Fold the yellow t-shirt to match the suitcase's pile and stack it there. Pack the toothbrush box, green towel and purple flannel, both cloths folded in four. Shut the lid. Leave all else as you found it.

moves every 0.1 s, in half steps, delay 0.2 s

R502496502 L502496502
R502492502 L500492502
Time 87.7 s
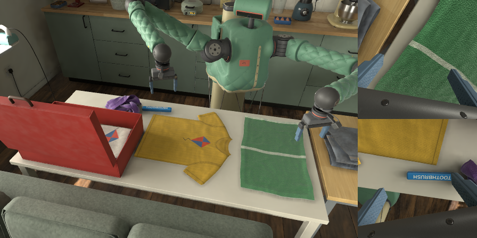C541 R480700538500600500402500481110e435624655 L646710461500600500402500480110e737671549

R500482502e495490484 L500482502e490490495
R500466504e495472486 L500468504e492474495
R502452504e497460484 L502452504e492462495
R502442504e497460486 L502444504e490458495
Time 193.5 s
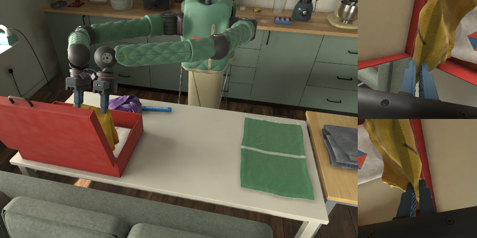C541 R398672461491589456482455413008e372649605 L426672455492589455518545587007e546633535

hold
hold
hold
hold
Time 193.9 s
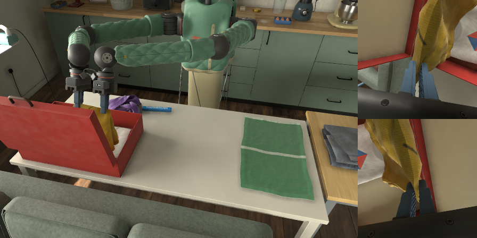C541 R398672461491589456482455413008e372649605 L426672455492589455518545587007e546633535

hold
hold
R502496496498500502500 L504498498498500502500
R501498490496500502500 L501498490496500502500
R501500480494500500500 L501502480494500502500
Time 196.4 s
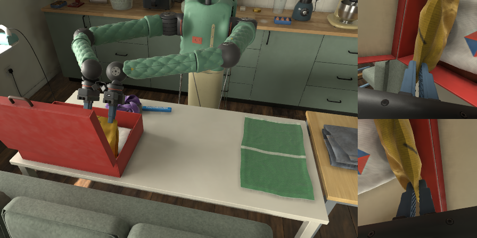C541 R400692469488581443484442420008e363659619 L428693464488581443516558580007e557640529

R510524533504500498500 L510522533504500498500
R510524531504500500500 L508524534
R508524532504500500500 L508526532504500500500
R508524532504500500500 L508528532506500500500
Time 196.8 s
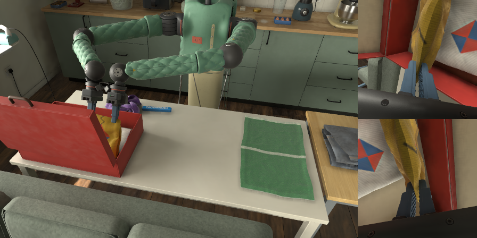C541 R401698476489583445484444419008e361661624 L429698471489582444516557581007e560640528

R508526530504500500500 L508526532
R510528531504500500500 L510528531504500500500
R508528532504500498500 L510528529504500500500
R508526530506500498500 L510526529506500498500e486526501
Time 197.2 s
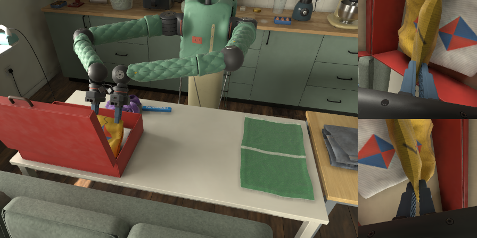C541 R402704483489584447483446417008e359663628 L430704477489584447516554582007e562643527

R508526530506500500500 L508526532508500498500e488520503
R508528530508500500500 L508528532508500500500
R508530532508500498500 L510530529508500500500
R508528532510500497500 L508530530510500497500
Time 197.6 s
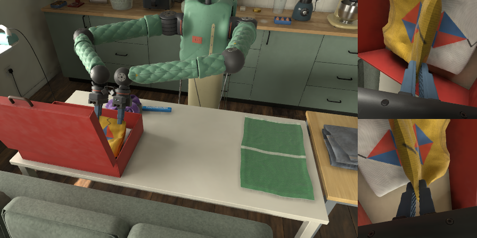C541 R403711489490586451483450415008e358664631 L432711483490587451517550585007e563646526

R508526532510500499500 L508530530510500497500
R508524526510500499500 L506526528510500497500
R507522522508500498500 L507522524508500498500
R507518516508500498500e503502490 L505516518508500500500
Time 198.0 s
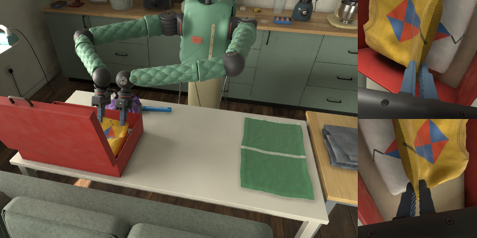C541 R404717495491590457482456412008e357666634 L433718489491590457518544588007e564650526

R505512512506500500500 L505512512506500500500
R504504508 L504504506504500500500
R502498504502500500500
hold
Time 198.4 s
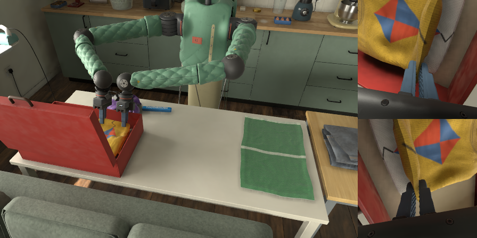C541 R405721498492592461482460410008e357666634 L434722492492592461518540590007e564654525

hold
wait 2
L504496502
L506496504
hold
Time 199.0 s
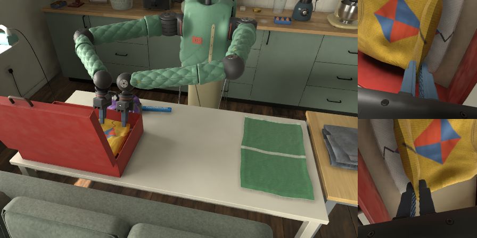C541 R405722498492592462482461410008e357666634 L434722492492592462518539590007e564654525

L504496502
hold
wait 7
R505500510506500500500 L503500510506500498500
R507502516512500497500 L503502516514500495500e480514503
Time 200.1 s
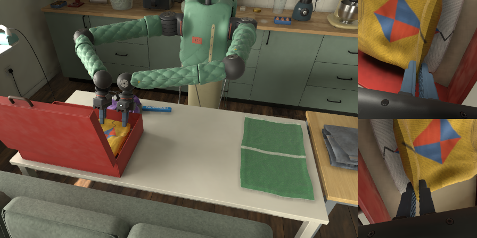C541 R405722498492592462482461410008e357666634 L434722492492592462518539590007e564654525

R505502514516500497500e509504477 L503502512518500495500
R502500508518500497512 L502498506518500497513
R502502504518500497500 L502502506518500497500
R502492502518500497524 L502494502518500497525
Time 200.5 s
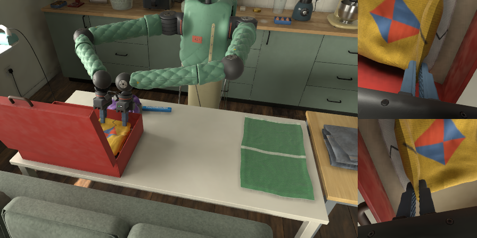C541 R406723500494595470481469407008e358665633 L434722494494595471519530594007e563654525

R502494504520500497500 L502496506518500497500
R504494506518500497500 L504494506516500497500e472514508
R504494504510500497500 L504494504510500497500
hold
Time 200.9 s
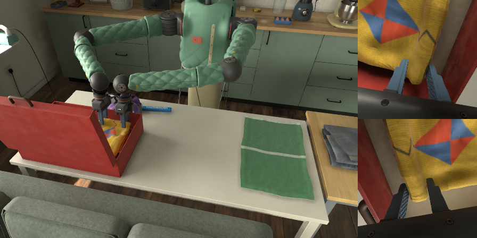C541 R406723500496599483481483403032e360665627 L434723495497599483520517597032e562658526

hold
R502496502
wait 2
R502492508506500500505 L502494508506500500504
R505484516510500499507 L505486516510500499506
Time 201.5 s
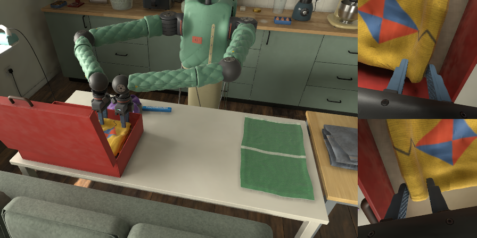C541 R406722500497599486480485403032e360665626 L434722495497599486520514597032e561657526

R505462514510500497500 L507466514510500499500
R504440508508500498507 L508442505508500500503
R504424504508500500500 L512422503508498500500
R506422508508500500504e512474475 L522418503508496498500e496470504
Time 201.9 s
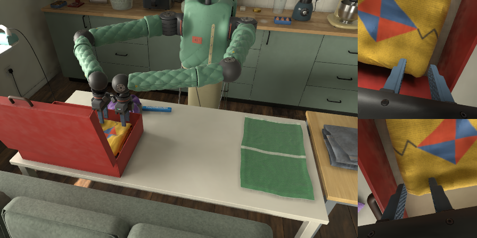C541 R406720502498600491480491402039e360664625 L435720496498600491520509598038e561657526

R511428515508500500500 L540422506506492498500
R518440525506500500504 L559432510506490500504
R524456531506500498500 L571446512506488500500
R528468534506500498500 L581458509506488500500e561490486
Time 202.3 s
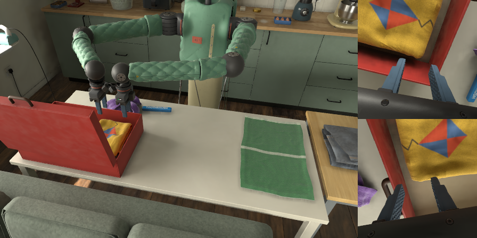C541 R407704504499600496480496402046e361658623 L439704497499600496517504599041e565650525

R537482540504498500500 L584472505504488500500
R547494545502498500503 L588480501502488500500
R559500548500498500500 L590486500502488498500
R567502550500496500500e500504500 L590488500500488498500
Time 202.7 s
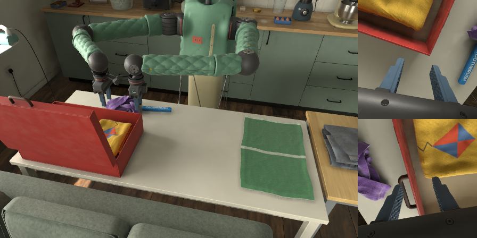C541 R413698511500600500481500402050e360656625 L455695499499600500508500600045e581646522

R571504550e502502496 L588490499500490500500
R573506552500496500504e503506492 L588490495500490500500
R573506550e503506492 L584492495502490500500
R573506550502498498500 L582492495502490500500e566504502
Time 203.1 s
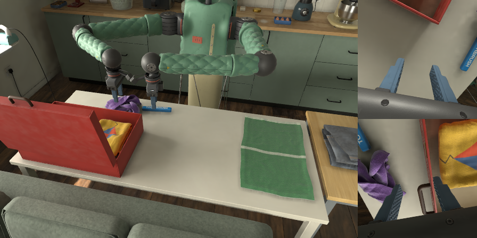C541 R426699521500600500483500401053e359656628 L474693498500600500500500600045e599646520

R575510549502496498500 L586496495500490500500
R573510548500496500503 L590494492500490500500
R569512546 L592496494500490500500
R563512544500498500500 L592496492500488500500e569508510
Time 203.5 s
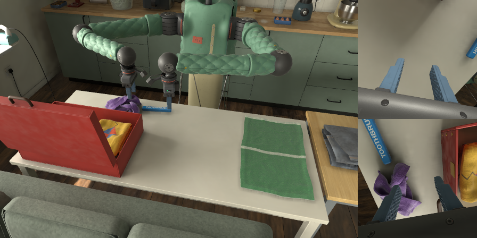C541 R441701531500600500485500401057e360657627 L491692497499600500492500600045e616645520

R555516541502496500500 L590496492500488498500e565502512
R546520535 L588496493502488498500e565506514
R544528533 L588498491502488500500e565508516
R544534533500498498500 L588498491500488500500
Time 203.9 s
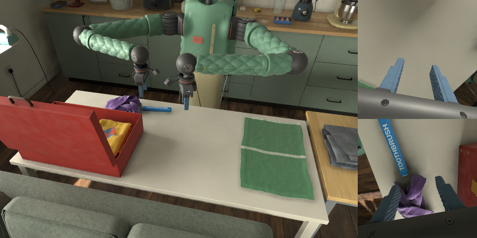C541 R454705540499600500487500401060e361658624 L510692495500600500484500599045e634646523

R540540532 L588498491500490500500
R536546530500498500500 L588498491500490500500
R532544524 L579498489500490500500
R527538520500498500500 L569498490500490500500e545504519
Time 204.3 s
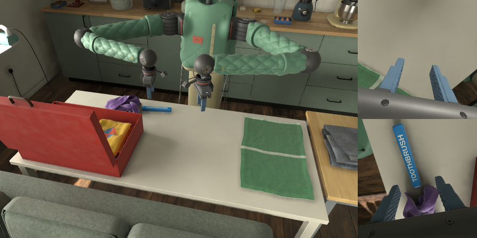C541 R463712547500600500488500401060e362661622 L529692493500600500476500597045e650646528

R519530517 L552498493500492500500
R511520511 L536496498
R506510506 L520496501500498498500
hold
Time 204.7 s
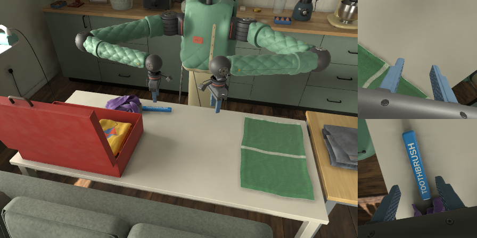C541 R468721551500600500490500401060e363666620 L543692490499600500469500595045e662647533

hold
R500496502
hold
hold
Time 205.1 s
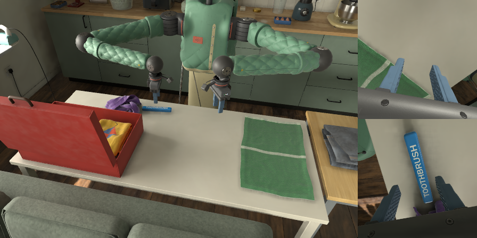C541 R469723552500600500490500401060e363667620 L545692490500600500468500595045e664647534

R500504500500498500500
R500514498500498500495
R500524496500496500500e505510492
R498532494498496500491e507512492
R498540496498496500500e506516494
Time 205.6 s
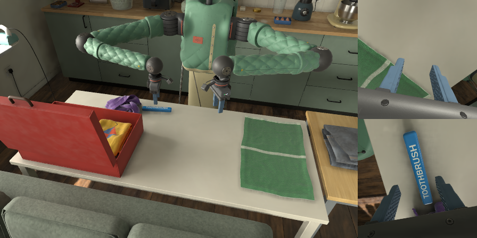C541 R469725551500600501491501400056e363667620 L545692490500600500468500595045e664647534

R500546500500496500500 L502498502
R502542500
R502536500500498500497
R502526502
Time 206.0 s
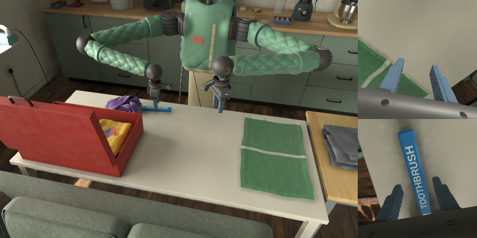C541 R468734550500600500494500400051e363670620 L545692490500600500468500595045e664647534

R502520502
hold
hold
hold
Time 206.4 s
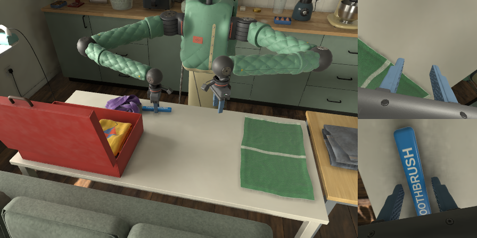C541 R468740550500600500494500400048e364673620 L545692490500600500468500595045e664647534

R500498502500500502497
R500498502500500500496
hold
R502496502
R502496502500500502497
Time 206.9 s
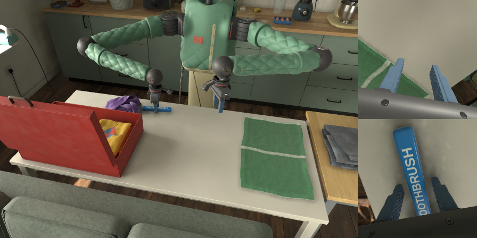C541 R468740550500600500495500400048e364673620 L545692490500600500468500595045e664647534

hold
R502498502500500500497
hold
R502496502498500500497
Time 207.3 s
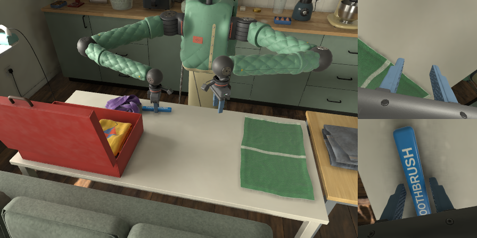C541 R468740550500600500494500400041e364673620 L545692490500600500468500595045e664647534

hold
R502498502500500500497
R500498500
R500498500500500500497
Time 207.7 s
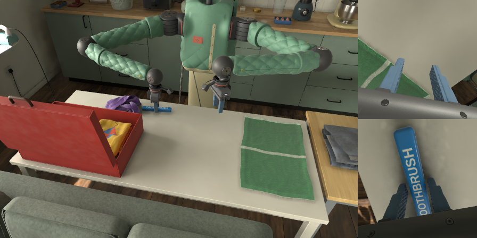C541 R468740550500600500494500400035e364673620 L545692490500600500468500595045e664647534

hold
R502496502500500500497
hold
R502496502500500500497
